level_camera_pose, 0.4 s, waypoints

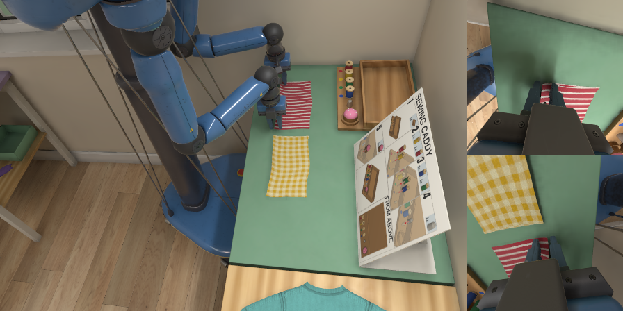R 1 1012 894, 8 100 -1, -98 8 16, 22. L 37 1012 1117, 8 100 -1, 98 -8 -16, 22. Base. Camera 1026, -12 79 60, 99 15 0
R500753473508600499402508516022 L509753529508600499598492484022 B500500500

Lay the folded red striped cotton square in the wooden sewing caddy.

R501753473508600499402508516000 L510753529508600499598492484000
